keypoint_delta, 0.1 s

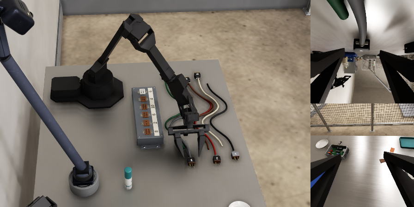R 145 1099 478, 82 49 28, 29 6 -96, 66. L 176 1279 1052, 11 52 -85, 99 -1 13, 54. Camera 2159, 3 70 72, 100 -4 0

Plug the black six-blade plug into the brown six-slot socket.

R500500500 L501510492498498499498498499
